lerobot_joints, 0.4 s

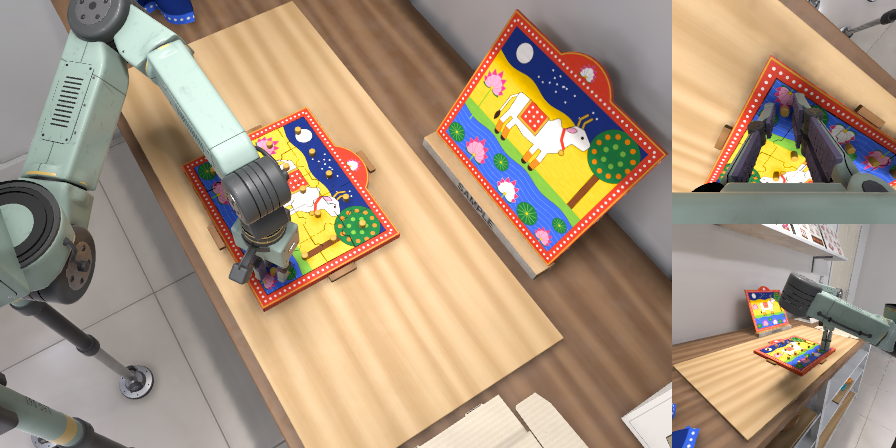R joints -52 108 77 137 68 85 61, 517 -108 866, 0 0 -100, -55 84 0, 22. Torso joints 591. Base. Camera 406 -505 1764, 24 41 -88, 87 -50 0
{"j1.pos": -52.5, "j2.pos": 108.1, "j3.pos": 77.0, "j4.pos": 137.3, "j5.pos": 68.1, "j6.pos": 85.4, "j7.pos": 61.0, "grip.pos": 18, "t1.pos": 591.5, "forward.pos": 0.0, "left.pos": 0.0, "turn_left.pos": 0.0}

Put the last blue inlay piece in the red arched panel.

{"j1.pos": -52.2, "j2.pos": 108.6, "j3.pos": 75.7, "j4.pos": 136.7, "j5.pos": 66.8, "j6.pos": 86.0, "j7.pos": 61.1, "grip.pos": 42, "t1.pos": 591.6, "forward.pos": 0.1, "left.pos": 0.0, "turn_left.pos": 0.0}
